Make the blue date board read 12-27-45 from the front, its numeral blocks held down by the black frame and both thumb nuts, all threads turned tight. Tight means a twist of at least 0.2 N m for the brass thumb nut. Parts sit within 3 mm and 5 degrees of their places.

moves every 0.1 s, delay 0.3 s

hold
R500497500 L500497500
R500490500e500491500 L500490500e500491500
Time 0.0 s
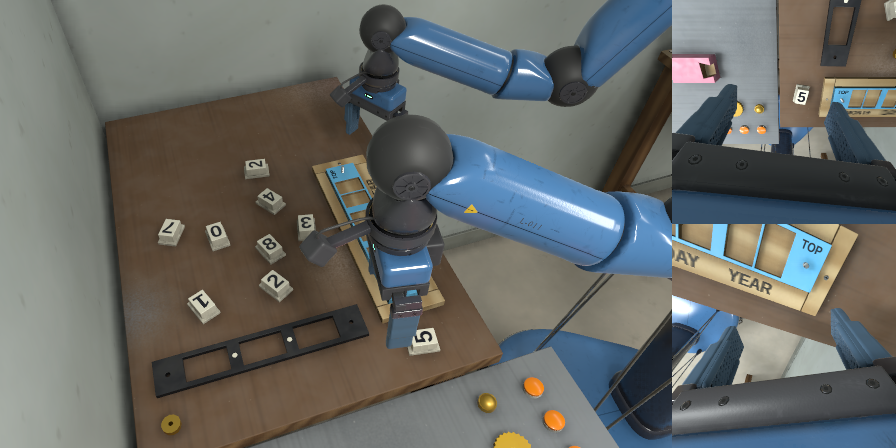C548 R516672459498600500424499565094e595629449 L513638343499600500486499599094e589605340

R501484500e501483500 L500484500e501484500
R501485500e501483500 L501484500e501483500
R501491500e500490500 L502491500e501490500
hold
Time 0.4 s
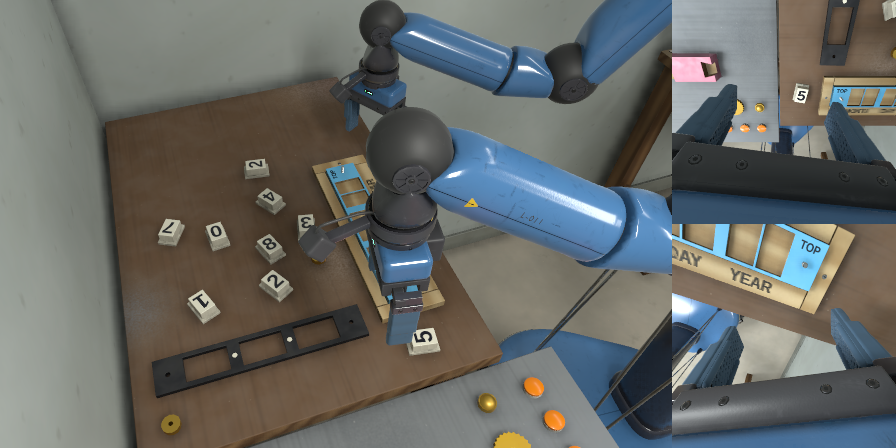C548 R516668459498600500424499565094e595625449 L513634343499600500486499599094e589601340

hold
hold
hold
hold
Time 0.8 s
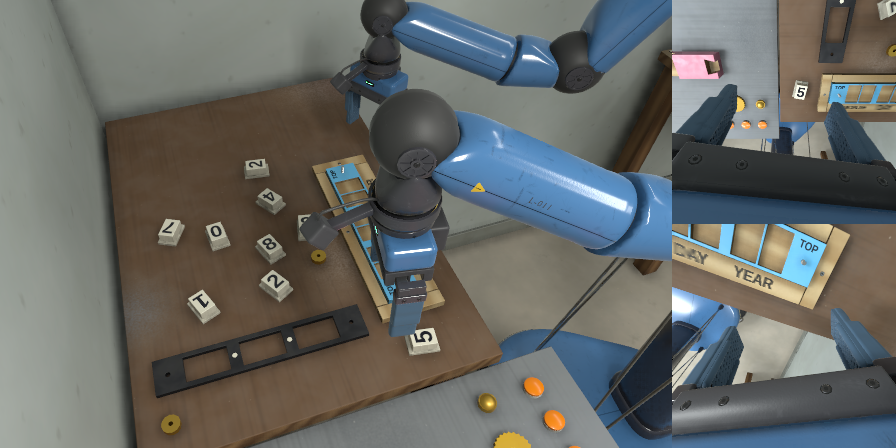C548 R516666459498600500424499565094e595623449 L514632343499600500486499599094e590599340

hold
hold
B501499500
B503496501
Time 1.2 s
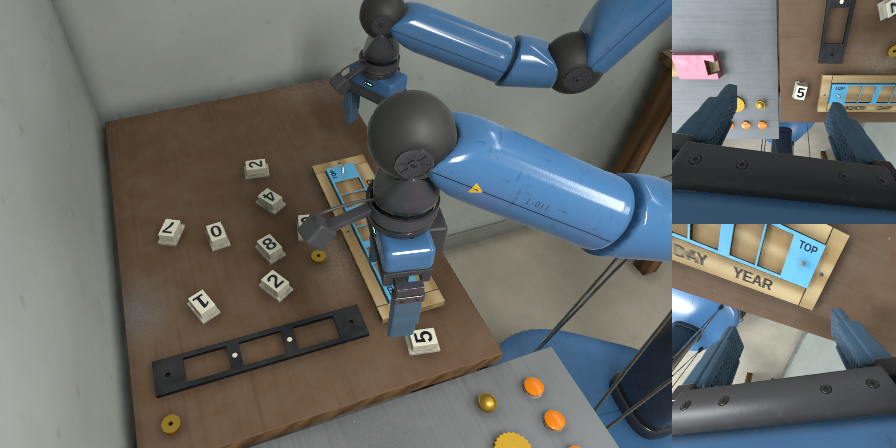C548 R516666459498600500424499565094e595623449 L513632343499600500486499599094e589599340

B507491503
B511487505
B514483506
B517479507
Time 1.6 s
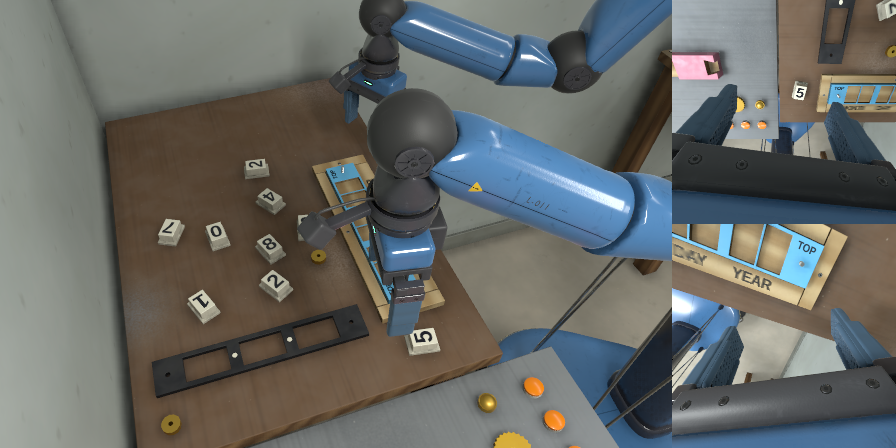C548 R514665459498600500423498564094e593623450 L512632343499600501485499599094e588599342

B521475509
B524472510
B526469511
B527466512
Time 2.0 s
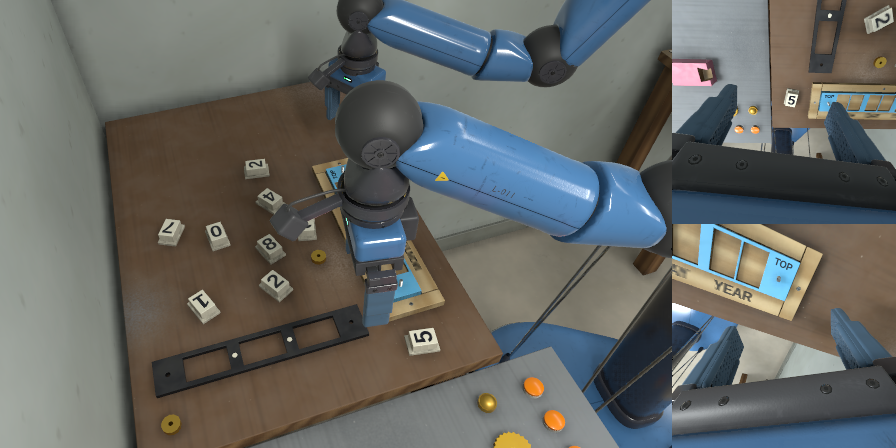C548 R501665464498600500422499562094e582623455 L502632348499600500483499598094e580599347

B529464513
B531463513
B532462513
B532462513
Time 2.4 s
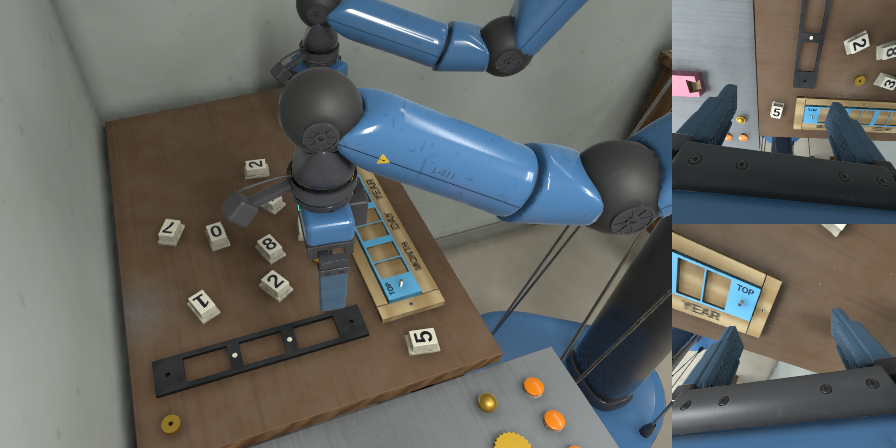C548 R485665469498600500420499560094e564623464 L490632353499600500479499598094e566599355

B532462513
B532462513
B530463513
B529465513
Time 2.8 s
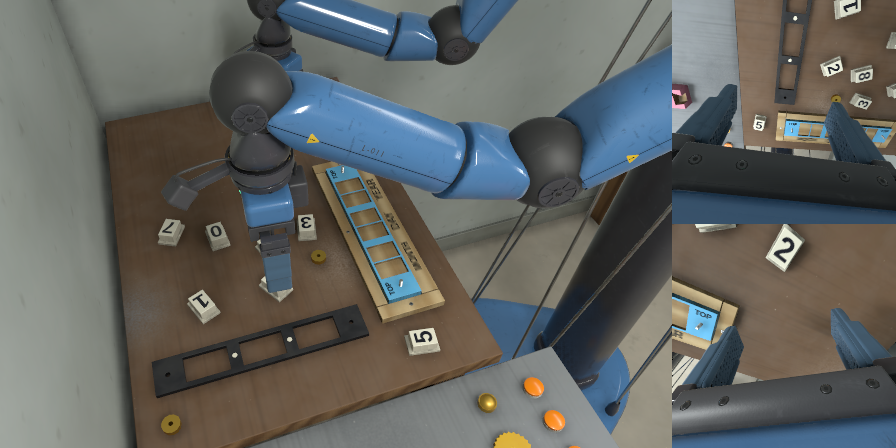C548 R464666475498600500417499556094e544623473 L474632359499600500475500597094e550599364

B527467512
B525470511
B523473510
B520476508
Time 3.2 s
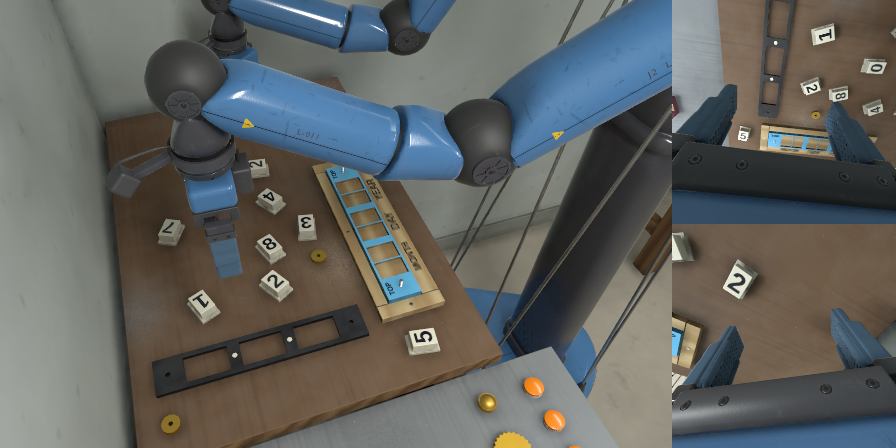C548 R445666479498600499415499553094e524623480 L459632364499600500472500596094e535599372

B517479507
B514483506
B510487504
B506492502
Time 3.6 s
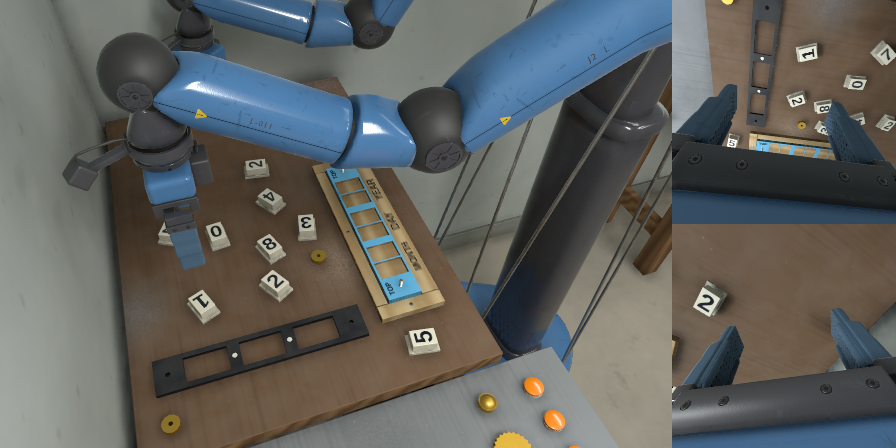C548 R431666481498600499414499551094e511623485 L448632367499600500469500595094e524599377

hold
hold
hold
hold
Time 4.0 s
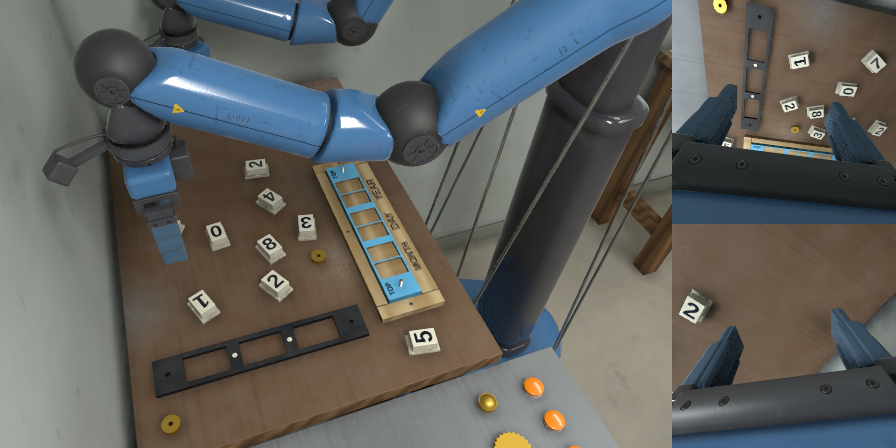C548 R426666483498600499413499550094e506623487 L444632368500600500468500595094e520599379

hold
hold
hold
hold
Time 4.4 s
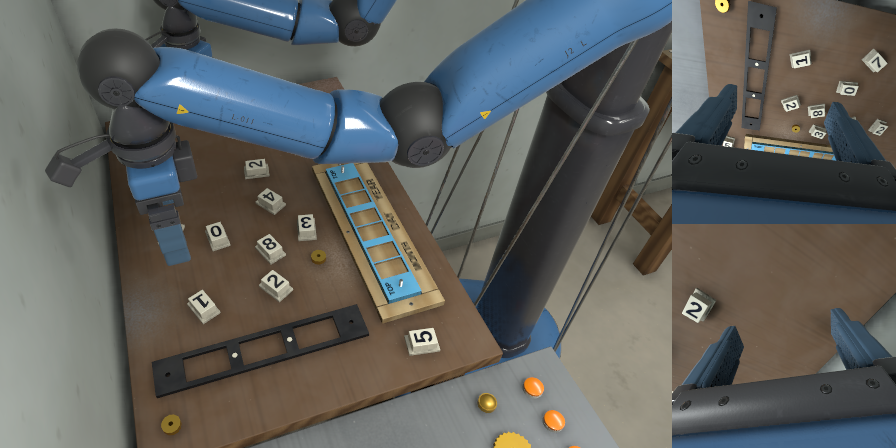C548 R427665482498600500413499550094e506623486 L445632368499600500468499595094e520599379

hold
hold
L506507503501490502460
L510516506502479504460
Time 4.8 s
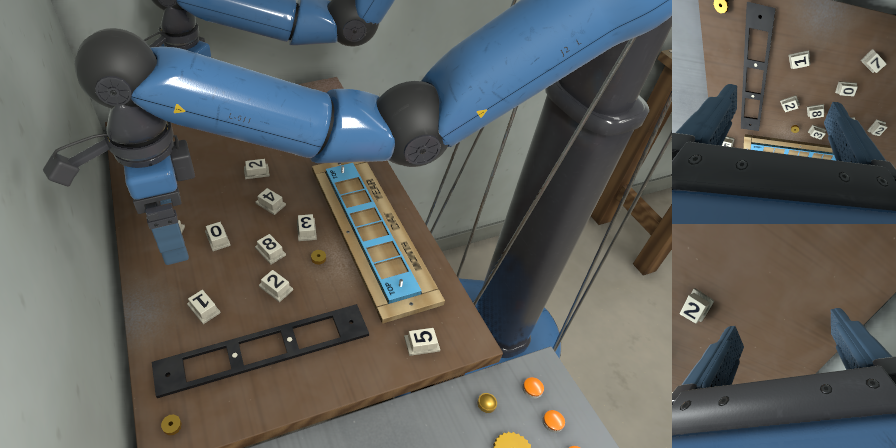C548 R427666482498600499413499550094e506623487 L445632368499600500468499595094e520599379

L514522509503471505460
L517525510504465506500
L519528511506463505500
L519529511507463503468
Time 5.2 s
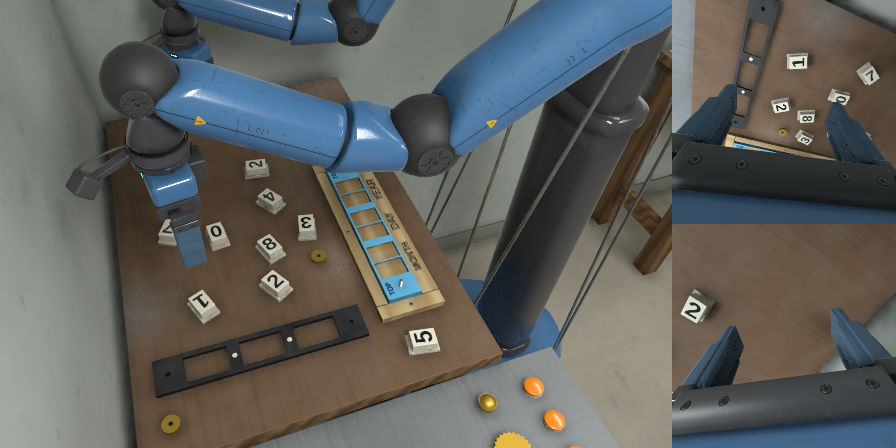C548 R427666482498600499413499550094e506623486 L449638370494600502443495582094e527606380

L519529511508462502500
L519529511509462501500
L519530511509462500500
L520530512510462500500
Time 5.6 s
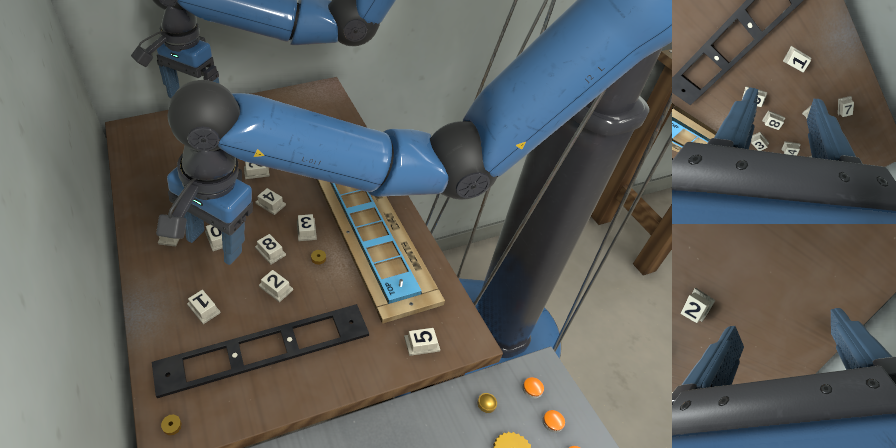C548 R427665482498600499413499550094e506623487 L458653376485599507406483529054e541618382

L520530512511462499500
L520530512511462497500
L519531512512463497500
L517531512512466497500
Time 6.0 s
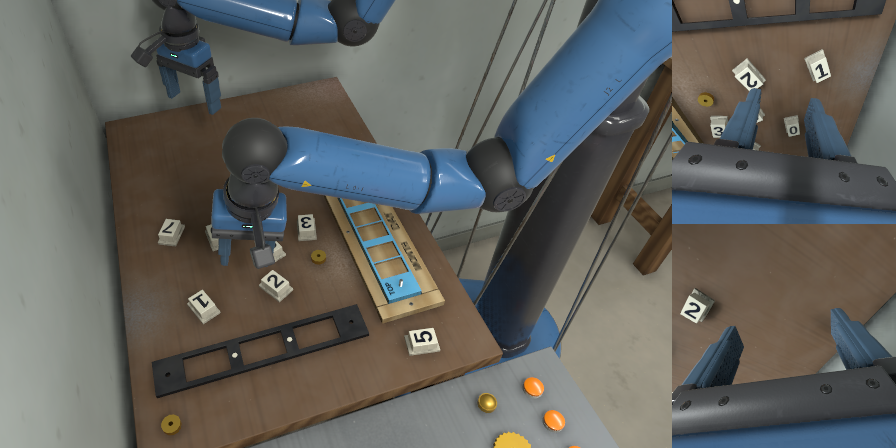C548 R427666482498600499413499550094e506623486 L466664380481597511404484477048e554625384

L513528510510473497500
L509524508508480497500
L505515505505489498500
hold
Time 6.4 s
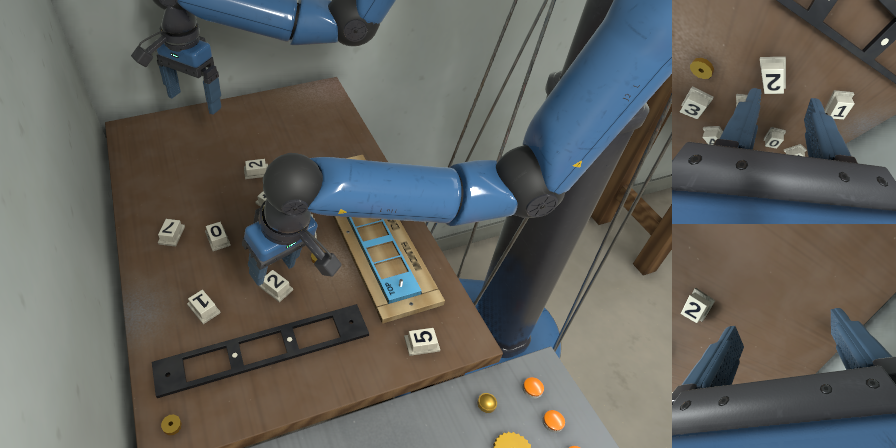C548 R427665482498600499413499550094e506623486 L473678385478596517428496431048e565629386

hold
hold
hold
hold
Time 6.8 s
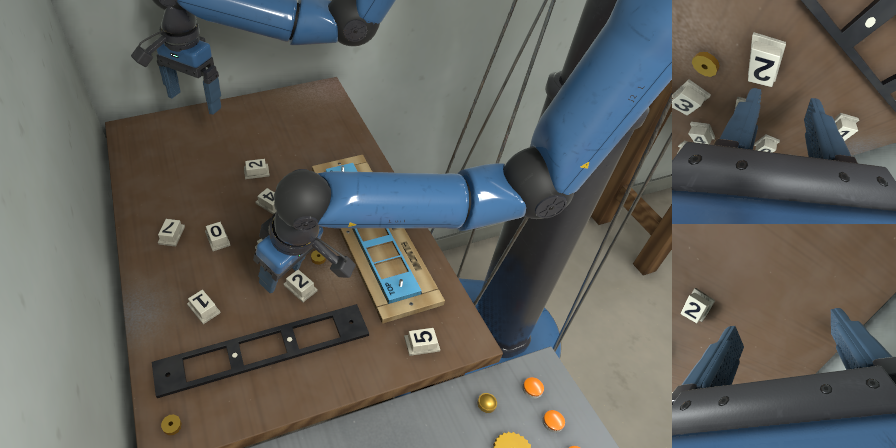C548 R427666482498600499413499550094e506623486 L474682386478596520435501424048e566629386

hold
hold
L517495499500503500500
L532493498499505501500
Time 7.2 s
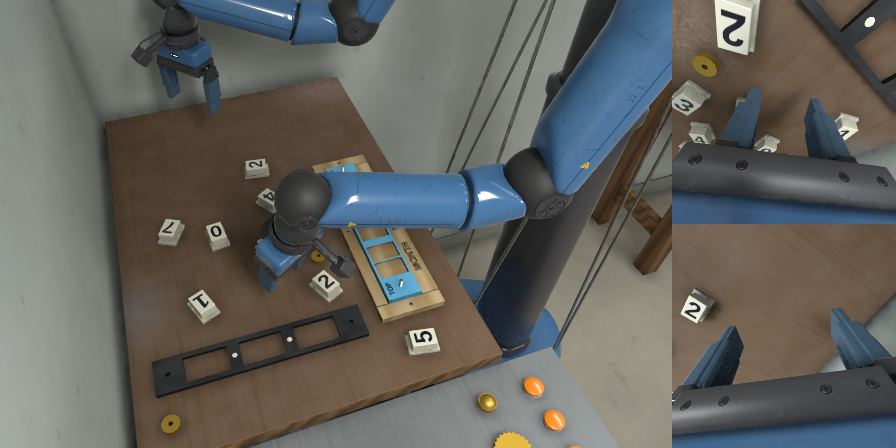C548 R427666482498600499413499550094e506623486 L474682386478596520435500424048e566629386

L535499499499505501500
L528505501500504500500
L516505502
hold
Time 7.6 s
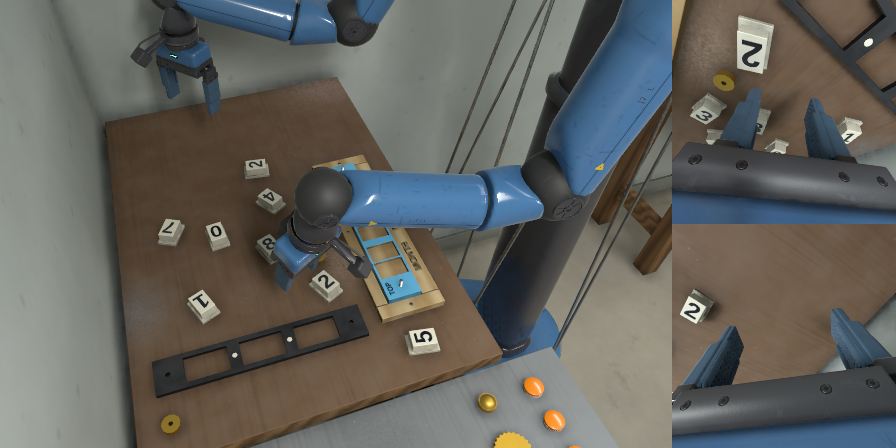C548 R427666482498600499413499550094e506623486 L485680386478596520430499428048e576632387

hold
hold
hold
hold
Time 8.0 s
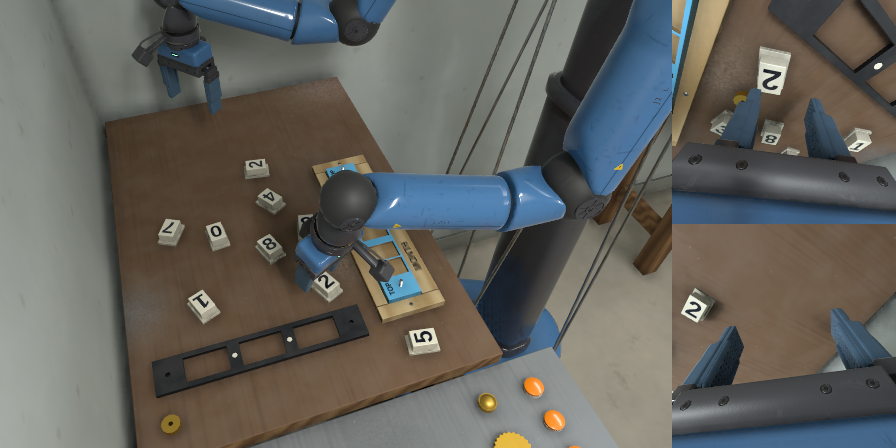C548 R427665482498600499413499550094e506623486 L489682386479596521429499429048e580632388

L510501500500501500500
L517504501500502500500
L513513503
L506520504
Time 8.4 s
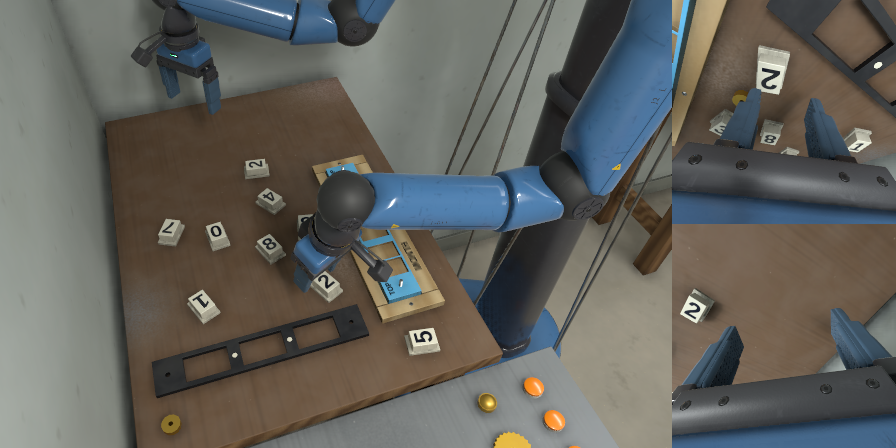C548 R427666482498600499413499550094e506623486 L490682386479596521429500430048e581632388

L501519504
L498513503
L499506501
hold
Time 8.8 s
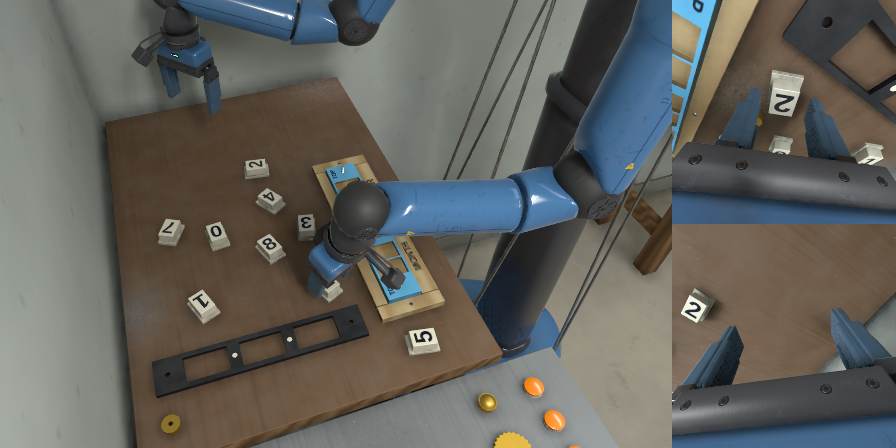C548 R427665482498600499413499550094e506623486 L494689388480596521428500431048e585633389

hold
hold
R500500500500500500466 L500500500500501500470
R500500500
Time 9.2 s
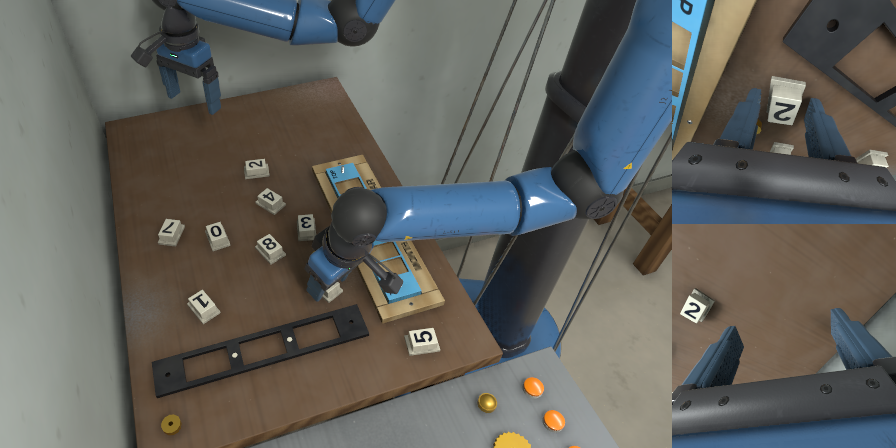C548 R427666482498600499413499550094e506623486 L494691388479596521428500431048e585633389

hold
hold
hold
hold
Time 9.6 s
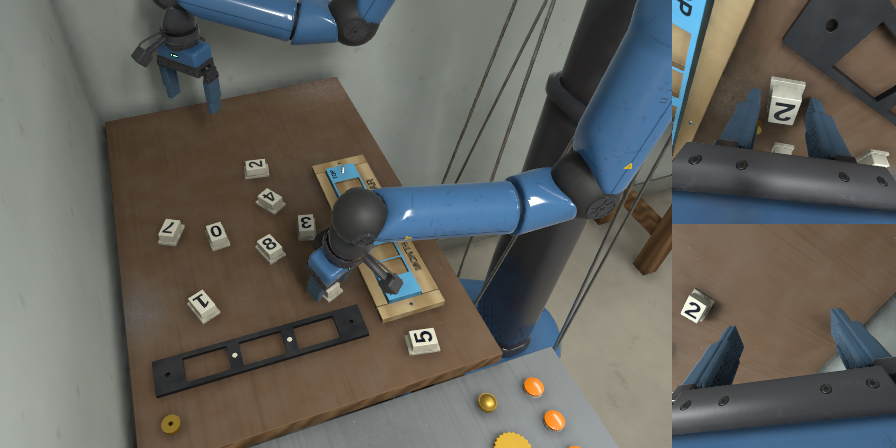C548 R427666482498600499413499550083e506623486 L493691388480596521427500431047e584633389

hold
hold
R504501495499500503500 L502494502500497499500
R510503487499501508500 L505484504499492499500
R520505478498502512500 L511479507498486499500
